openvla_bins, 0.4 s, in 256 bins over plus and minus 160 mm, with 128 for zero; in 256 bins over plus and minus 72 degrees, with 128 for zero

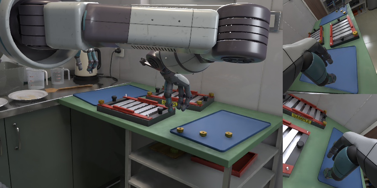R 140 52 1221, -2 96 27, 77 -16 62, 35, tips 22 30 153, 30 85 155, 5 86 154. L -311 -147 1653, -2 96 27, -94 -11 33, 35, tips 21 -30 154, 30 -85 154, 5 -86 154. Base. Camera 477, 2 -96 -27

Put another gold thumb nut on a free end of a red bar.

186 148 93 128 122 127 76 128 128 128 128 128 128 128 128 128 128 128 128 128 128 128 74 128 128 128 128 128 128 128 128 128 128 128 128
